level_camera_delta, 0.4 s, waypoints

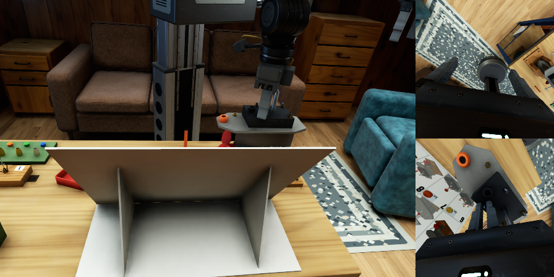R 153 274 565, 0 100 0, 37 0 93, 10. L 565 116 796, 0 100 0, -80 0 -61, 110. Base. Camera 484, 4 54 84, 100 -8 0

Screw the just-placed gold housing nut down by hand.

R500500501500508500491 L500501500 B500500500
